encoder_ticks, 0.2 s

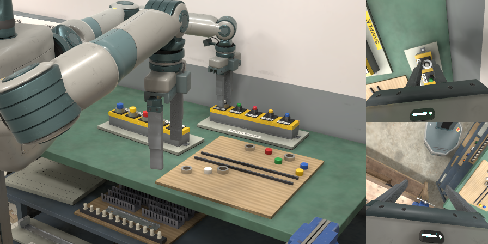R joints 113 39 -87 115 -66 98 -102, 495 -165 311, 0 0 -100, 0 100 0, 128. L joints 35 90 -40 85 90 -85 -28, 438 729 80, 0 0 -100, 41 91 0, 32. Torso joints 709. Base. Camera 807 -1221 820, -24 89 -38, 97 25 0
3335,2496,1053,3361,1293,3158,888,128,2449,3069,1591,3020,3070,1080,1725,32,709,0,0,2048

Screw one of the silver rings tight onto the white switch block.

3335,2496,1053,3360,1293,3158,887,128,2445,3068,1596,3016,3075,1081,1310,29,709,0,0,2048
